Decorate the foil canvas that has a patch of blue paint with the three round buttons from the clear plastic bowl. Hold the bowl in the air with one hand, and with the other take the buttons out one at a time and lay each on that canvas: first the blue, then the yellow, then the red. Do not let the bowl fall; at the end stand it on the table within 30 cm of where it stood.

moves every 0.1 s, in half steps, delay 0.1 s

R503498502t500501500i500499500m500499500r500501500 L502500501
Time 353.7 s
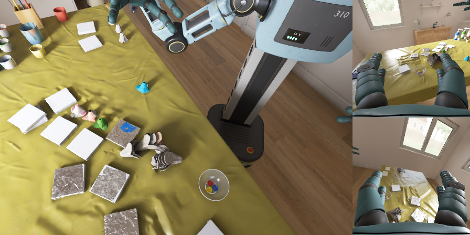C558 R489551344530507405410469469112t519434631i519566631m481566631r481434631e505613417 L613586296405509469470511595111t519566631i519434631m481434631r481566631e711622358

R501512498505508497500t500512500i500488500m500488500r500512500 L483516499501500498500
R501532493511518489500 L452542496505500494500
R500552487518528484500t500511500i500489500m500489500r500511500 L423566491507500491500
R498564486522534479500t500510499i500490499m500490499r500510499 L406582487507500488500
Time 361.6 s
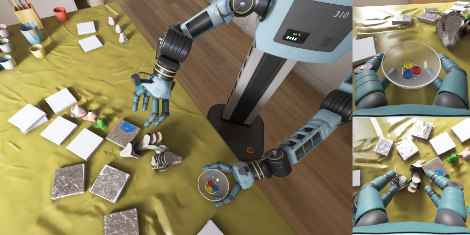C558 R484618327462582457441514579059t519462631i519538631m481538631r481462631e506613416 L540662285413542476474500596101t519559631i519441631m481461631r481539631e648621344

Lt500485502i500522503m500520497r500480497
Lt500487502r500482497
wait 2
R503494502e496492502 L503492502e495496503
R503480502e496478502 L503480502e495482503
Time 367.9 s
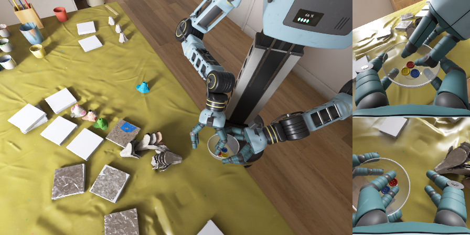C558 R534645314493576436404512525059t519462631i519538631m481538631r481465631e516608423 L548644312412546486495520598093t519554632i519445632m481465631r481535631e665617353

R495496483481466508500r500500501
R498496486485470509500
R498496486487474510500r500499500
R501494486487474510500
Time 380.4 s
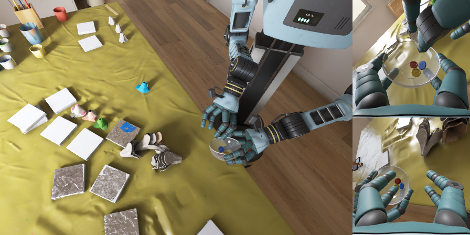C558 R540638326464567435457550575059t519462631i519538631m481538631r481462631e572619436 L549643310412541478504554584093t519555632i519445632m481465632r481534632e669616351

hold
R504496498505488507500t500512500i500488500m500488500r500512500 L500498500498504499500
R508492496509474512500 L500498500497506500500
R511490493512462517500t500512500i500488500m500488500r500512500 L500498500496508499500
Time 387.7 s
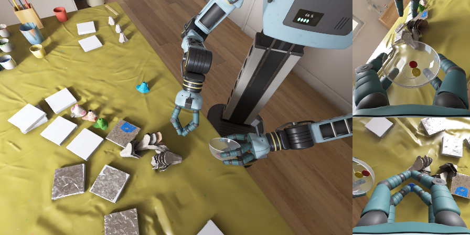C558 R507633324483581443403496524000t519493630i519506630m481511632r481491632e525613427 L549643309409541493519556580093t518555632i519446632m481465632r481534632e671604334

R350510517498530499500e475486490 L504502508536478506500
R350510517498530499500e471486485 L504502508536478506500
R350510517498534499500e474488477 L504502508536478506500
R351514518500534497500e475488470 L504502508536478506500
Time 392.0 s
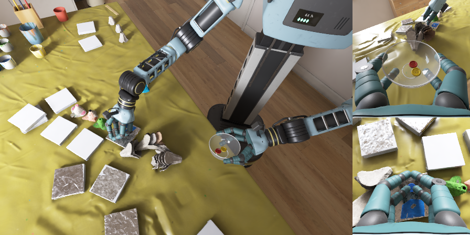C558 R451659329466581452419500558000t519493630i519506630m481511632r481491632e518610415 L549644311409539487494519598092t519554631i519445632m481466632r481534632e670613345

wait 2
R502496501t500498500i500501500m500498498r500502498 L503498502500500497500
R502494501t500485501i500514501m500511500r500489500 L503500502498500493500
R502492501t500473501i500528501m500523500r500475500
R502488501t500473500i500530500m500526500r500472500
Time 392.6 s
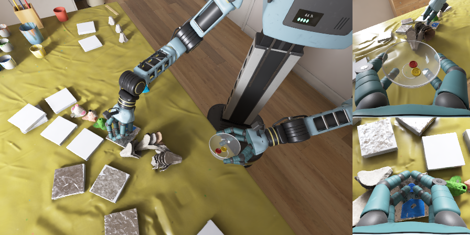C558 R451659329466581452419500558011t519485631i519512631m481514631r481487631e518610415 L549644312410541487495520598092t519554631i519445632m481466632r481534632e670613345

R502476501
R504460501i500511499 L503498500
R517428498500498497500
R534400496497496495500m500502500
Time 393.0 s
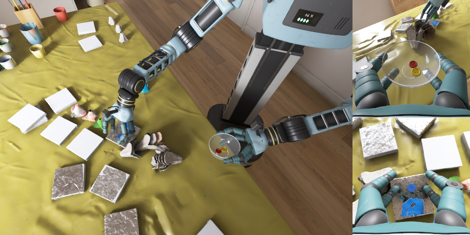C558 R451655329466581452419500559058t519463631i519537631m481537631r481463631e518610416 L549644311410542487495520598092t519554631i519445632m481466632r481534632e670613345

R557388492496494492500
R580394489496494492500
R605416486494492488500
R624438485493490487500e521512519
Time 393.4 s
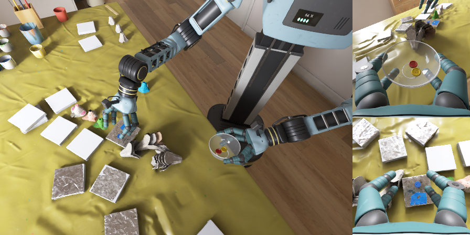C558 R459639328470581450418504556059t519462631i519538631m481538631r481462631e518610419 L549644311410542487495520598092t519554631i519445632m481466632r481534632e670613345

R636458482492490484500
R642468481492490484500
R644476481492490484500
R647478481492490484500
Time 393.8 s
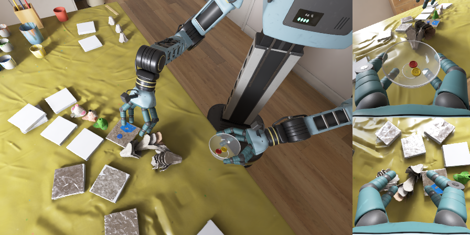C558 R480632325478581445416513552059t519462631i519538631m481538631r481462631e523613421 L549644311410542487495520598092t519554631i519445632m481466632r481534632e670613345

R647480481492490484500e538522504
R647480481492490484500
R647480481492490484500
R647480481492488484500
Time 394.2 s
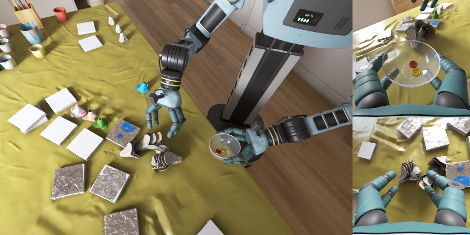C558 R502629322487580441415521548059t519462631i519538631m481538631r481462631e529616422 L549644311410542487495520598092t519554631i519445632m481466632r481534632e670613345

R646482480492488484500
R646486480491488483500
R640500477491490485500e545518492
R624514478493492489500
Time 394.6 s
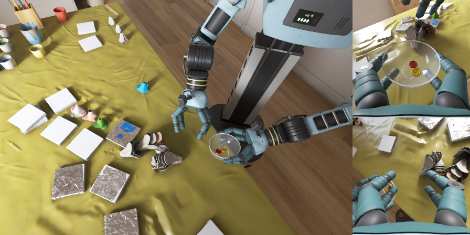C558 R524627319497578437414530542059t519462631i519538631m481538631r481462631e536620420 L549644311410542487495520598092t519554631i519445632m481466632r481534632e670613345

R589530481
R552536485
R525532491
R510520497
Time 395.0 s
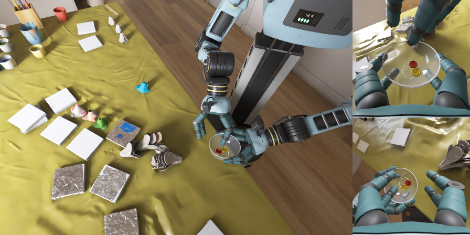C558 R538631315501577436414534539059t519462631i519538631m481538631r481462631e541621420 L549644311410542487495520598092t519554631i519445632m481466632r481534632e670613345

R503510500
hold
hold
hold
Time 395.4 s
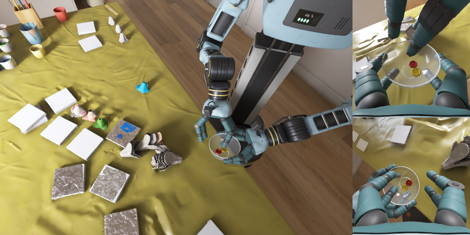C558 R538633315502576436414534538059t519462631i519538631m481538631r481462631e541621421 L549644311410542487495520598092t519554631i519445632m481466632r481534632e670613345

R511536496503500500500
R519568489506498499500
R521578489
R517564491
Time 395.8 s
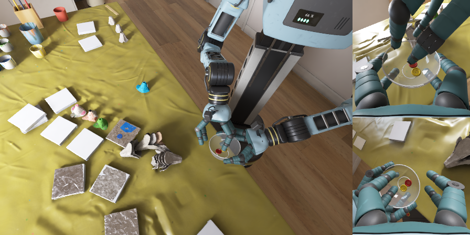C558 R540641314502578437414534539059t519462631i519538631m481538631r481462631e543622421 L549644311410542487495520598092t519554631i519445632m481466632r481534632e670613345

R511542496
R507526498502500501500
R503512502505500504500
R502504507508500506500
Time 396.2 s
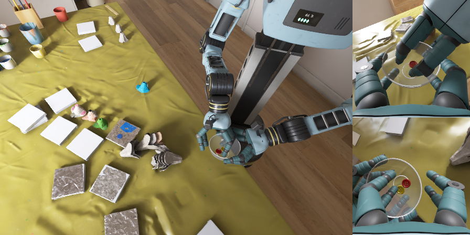C558 R541646313502578438414533539059t519462631i519538631m481538631r481462631e544622421 L549644311410542487495520598092t519554631i519445632m481466632r481534632e670613345

R500500510511500506500e489498489
R499500512512500507500
R496500512512500507500
R494498511512500507500r500502500
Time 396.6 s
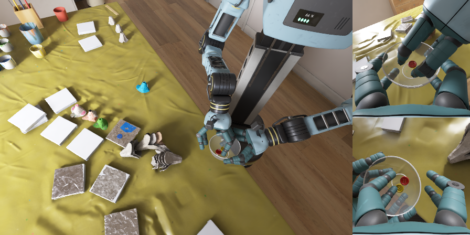C558 R541646314500582443413528541059t519462631i519538631m481538631r481461631e543622420 L549644311410542487495520598092t519554631i519445632m481466632r481534632e670613345

R493498509511500509500
R494496508508500509500
R497492508r500504500
R498484506502502504500
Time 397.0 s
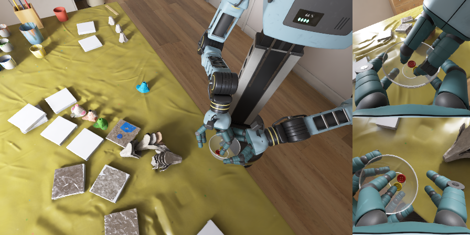C558 R540646316496585447412523542059t519462631i519538631m481538631r481460631e542622418 L549644311410542487495520598092t519554631i519445632m481466632r481534632e670613345

R499464507500508503500
R497446508499518504500
R500444510498530506500r500500501
R503454510498542509500r500499500
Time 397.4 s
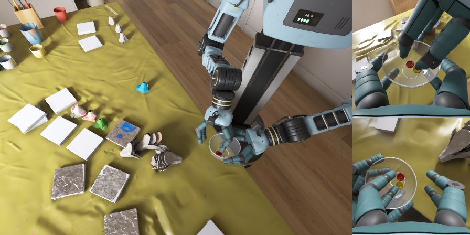C558 R539640317491584447415521548059t519462631i519538631m481538631r481463631e543622417 L549644311410542487495520598092t519554631i519445632m481466632r481534632e670613345

R506466512499548512500e533508478
R507472511500552513500e535508474
R507474513500552513500e535506472
R506476512499550512500
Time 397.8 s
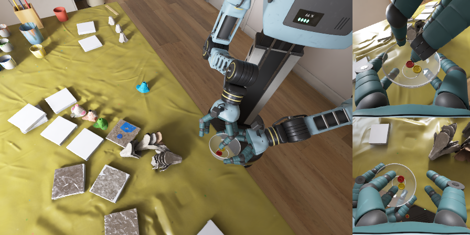C558 R539635318473583452429517569059t519462631i519538631m481538631r481462631e549623414 L549644311410542487495520598092t519554631i519445632m481466632r481534632e670613345

R505482509500538510500
hold
R503494502500510503500
hold
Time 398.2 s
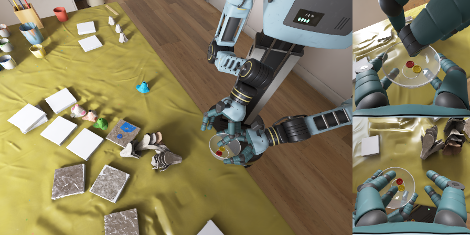C558 R539633320462582457441514579059t519462631i519538631m481538631r481462631e552624411 L549644311410542487495520598092t519554631i519445632m481466632r481534632e670613345

R502498501
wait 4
R500500503
hold
hold
hold
R505532497501510498500 Lt499491502i501516502m501515498r501486498
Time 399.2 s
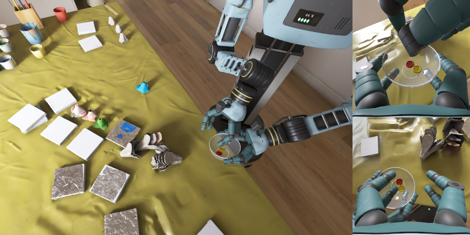C558 R539633320462582457441514580059t519462631i519538631m481538631r481462631e552624411 L549644311410542487495520598092t519554631i519445632m481466632r481534632e670613345

R511560493502518497500
R512570491501518496500 Li501516502m501515498r501486498
R508558493e510502503 Li501515502m501515498r501486498
R505538497e500500503 Li501515502m501515497r501486497
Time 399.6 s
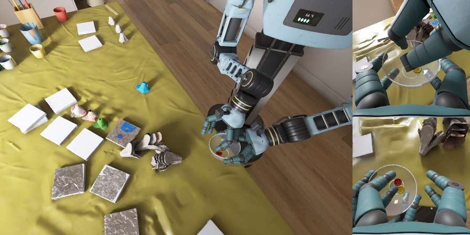C558 R541642318460583461448515584059t519462631i519538631m481538631r481462631e556624411 L549644311410542487495520598093t518555632i519445632m481466632r481534632e670613345

R501524498 Li501515502m501515497r501485497
R501512498500500500500 Li501515502m501515497r501485497
Li501515502m501515498r501486498
R502502501 Li501515502m501515498r501486498
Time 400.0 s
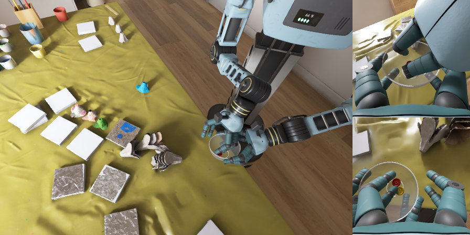C558 R541645318460583461449515585059t519462631i519538631m481538631r481463631e555624411 L549644311410542487495520598093t518554632i519445632m481466632r481534632e670613345

hold
Rr500499501 L500496503i501515502m501515497r501485497
Li501515502m501515497r501485497
Li501515502m501515497r501485497
R500504503 Li501515502m501515498r501486498
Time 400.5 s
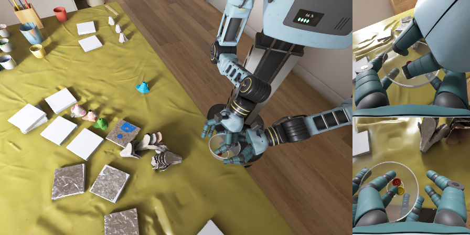C558 R541645318460583461449515584059t519462631i519538631m481538631r481463631e555624412 L549644311410542487495520598093t518554632i519445632m481466632r481534632e670613345

R499504504r500498500
R498504509
R499504512
hold
R499502507r500500501
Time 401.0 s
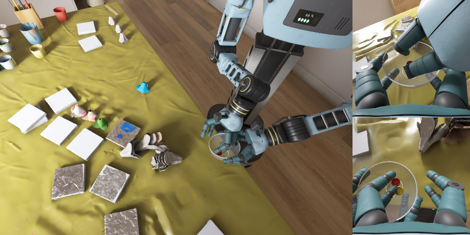C558 R540645319460583461449515584059t519462631i519538631m481538631r481460631e555624413 L549644312410542487495520598092t518555632i519446632m481466632r481534632e670613345

R501496506 Li501515502m501515498r501485498
R501492506r500502501
R501492506496500499500r500503500 L502496501493500499500
R502492507488502499500r500504500 L503496500487502497500
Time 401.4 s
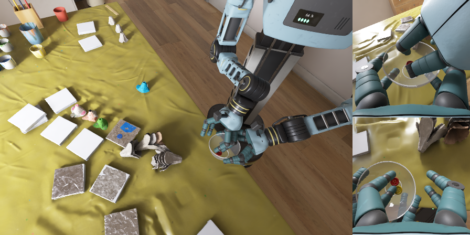C558 R540644319460583461449516584059t519462631i519538631m481538631r481460632e555624413 L549644311410542486495521598092t518555632i519446632m481466632r481534632e670613345

R502494507478504496500e517500536 L503498500478504496500
R504496508472506493500r500503500e535498550 L502498497472506493500
R503500510466506491500r500504500e550494562 L504496495466506491500
R504504511463506492500e558488571 L502496494462506490500
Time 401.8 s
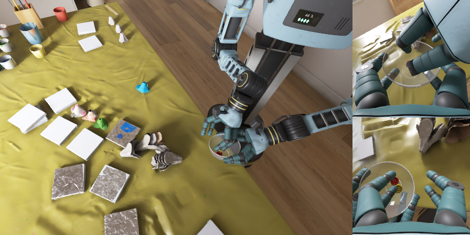C558 R541644320462578451452528583059t519462631i519538631m481538631r481461632e559624420 L549644311411543483498534594092t518555632i519446632m481466632r481534632e670613346

R505508514461506492500e562484574 L502494494462506490500
R505510517465506493500e561480568 L502496494463506492500
R504510518472506493500r500505499e554480555 L502496497472506493500
R501508518482504496500e544482537 L501496498481504495500
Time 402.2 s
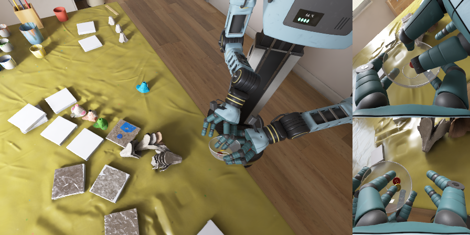C558 R541645322463570438456546577059t519462631i519538631m481538631r481460631e568621431 L549644310413543478503551586092t518555632i519446632m481466632r481534632e670613346

R499498517r500506499e536486526
R496486518e529490515
R495468519499500502500
R495452519r500499500
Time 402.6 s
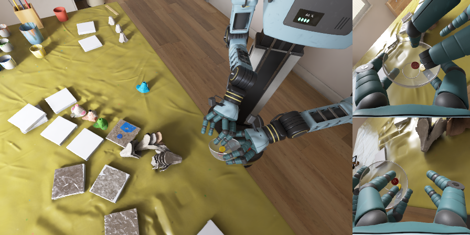C558 R541643324463567436457549576059t519462631i519538631m481538631r481465630e573619434 L549643309413543477505555584092t518555632i519446632m481466632r481534632e670613346

R496456518r500497501
R499468512
hold
R500492503r500499500
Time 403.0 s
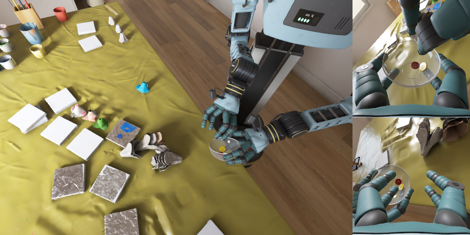C558 R540638326463567436457549576059t519462631i519538631m481538631r481462631e574619435 L549643309413543477505555584092t518555632i519446632m481466632r481534632e670613346

hold
hold
hold
R504496498503488505500t500506500i500494500m500494500r500506500 L502498501497502500500
R507492495508474509500t500512500i500488500m500488500r500512500 L502498501497506500500
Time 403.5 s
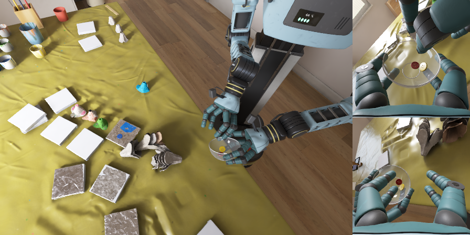C558 R540638326463567436457549576059t519462631i519538631m481538631r481462631e574619435 L549643309413543477505555584092t518555632i519446632m481466632r481534632e670613346

R509488492513462513500t500512500i500488500m500488500r500512500 L500498500494510501500
R510488490514458514500t500512500i500488500m500488500r500512500e432512493 L500498500494510501500
R510488490513456515500t500512500i500488500m500488500r500512500e430510488 L498498499493510499500
R512488491513456515500t500512500i500488500m500487500r500513500e431510487 L500498500494510498500
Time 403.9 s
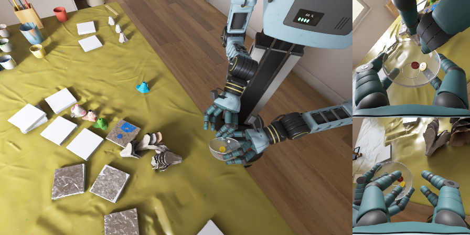C558 R542636325471569434441541569032t519477631i519525631m481525631r481475631e565620434 L549643309412543479508557582092t518555632i519446632m481466632r481534632e670611343

R512490491513456515500t500501499i500498499m500497499r500503499e434508484 L500498500494512498500
R511490489513456515500t500504499i500493498m500492498r500508498e434506477 L501498498496512499500
R512492484513456515500t500501500i500499500m500498499r500502499e435504472 L501498498494512501500
R512496484514456514500t500506499i500493499m500493498r500507498 L500498500494510501500
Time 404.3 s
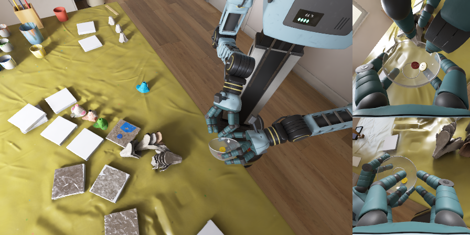C558 R543635323481572433423531555017t519484630i519517630m481516630r481484630e555621431 L549643309411543483514559580092t518555632i519446632m481466632r481534632e671608338

R512498481516456515500t500506498i500492497m500491497r500509497 L500496500494510501500
R513500480514456514500t500501501i500498501m500499501r500501501 L500498500494510498500
R513502480513456515500t500500501i500499500m500500501r500500501 L500498500494512498500
R513502480513456515500t500498501i500502502m500504502r500496502 L500498500496512499500
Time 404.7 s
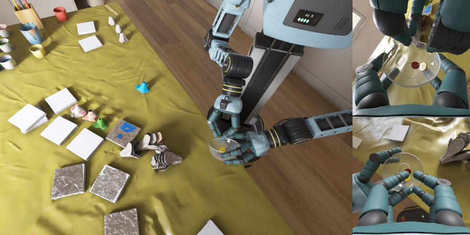C558 R546635320490576436410520538007t519488630i519512629m481510629r481490629e546622425 L549643309410542487518562577092t518555632i519446632m481466632r481534632e671604334

R513502480513456515500t500499500 L500498500494512501500
R512502479514458514500i500501501m500502501 L501498498494510501500
R510500485510468510500
R507500491
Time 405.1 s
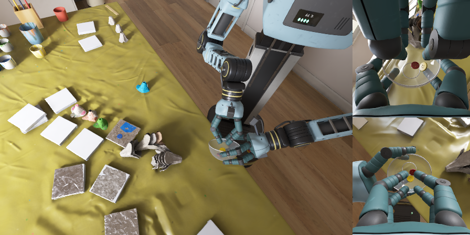C558 R548635316499580440402510515010t519487631i519513631m481513631r481487631e539621419 L549643308410542491523564573092t518555632i519446632m481466632r481534632e670600330

R504500498503492502500
hold
R502498501
hold
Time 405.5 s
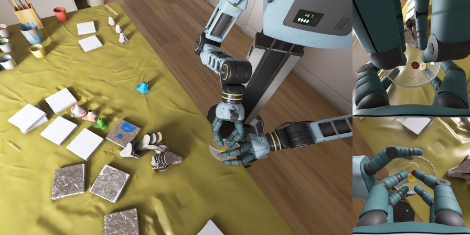C558 R548636315500581442401508511010t519487631i519513631m481514631r481487631e539621418 L549643308410542492523564573092t518555632i519446632m481466632r481534632e670599330

hold
R503516487499492507500
R503534474500486513500
R502542468500486513500
R501536473
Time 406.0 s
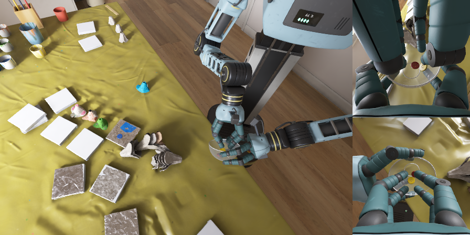C558 R548639313500581442400505507010t519487631i519513631m481514631r481487631e538621416 L549643308410542492523564573092t518555632i519446632m481466632r481534632e670599330

R502526481e494498488
R503516490
R501508496
R501504498t500500501
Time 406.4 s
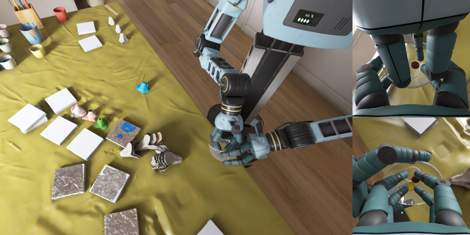C558 R548643310499581442400502505010t519487630i519513631m481514631r481487631e537620414 L549643308410542492523564573092t518555632i519446632m481466632r481534632e670599330

L500496503
Rt500499501
Rr500500501
hold
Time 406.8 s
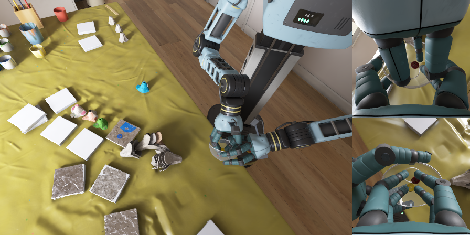C558 R548643310500581441400503504010t519487631i519513631m481514631r481487631e537620415 L549643308410542492523564573092t518555632i519446632m481466632r481534632e670599330

Rt500505500i500496500m500495500r500504501
Rr500505500
Rt500506500i500496500m500495500r500505500
Rt500505500i500495500m500499500r500506500
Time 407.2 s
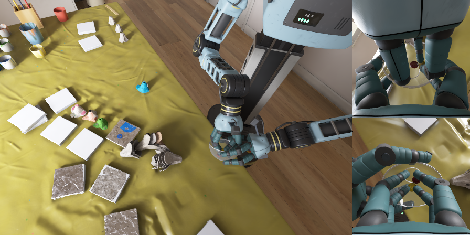C558 R548643310499581441400503504001t519492631i519510631m481511632r481491631e537620414 L549643308410542492523564573092t518555632i519446632m481466632r481534632e670599330

Rm500500499r500501500
R502500501i500495500
Rt500503498i500497498m500493497r500505497
Rt500506497i500492496m500488496r500510496
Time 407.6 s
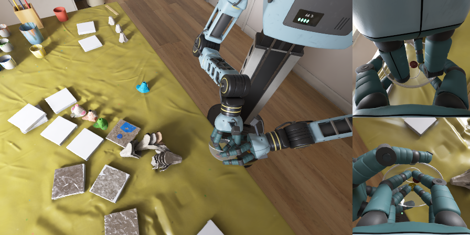C558 R548643309499581442400502505000t519495631i519508631m481512631r481492631e537620414 L549643308410542492523564573092t518555632i519446632m481466632r481534632e670599330

Rt500507496i500491495m500486495r500511495
hold
Rt500503499i500496499m500492498r500506498
Rt500502499i500497498m500492497
hold
Rt500502499i500497498
R501494506
R501488511
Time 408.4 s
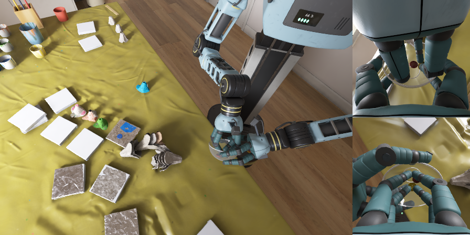C558 R548643310499581442400502505000t519495631i519508630m481512632r481492632e537620414 L549643308410542492523564573092t518555632i519446632m481466632r481534632e670599330

R502474520
R502460530
R503450535r500507497
R503450538
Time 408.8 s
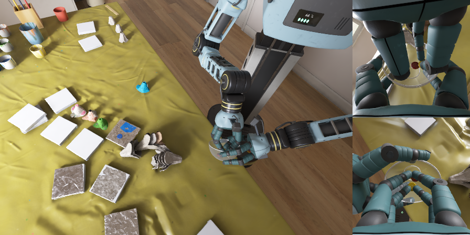C558 R548639312499581441400502505000t519495631i519508630m481511632r481491632e536620416 L549643308410542492523564573092t518555632i519446632m481466632r481534632e670599330

R503460528
R502474517
R501488508
hold
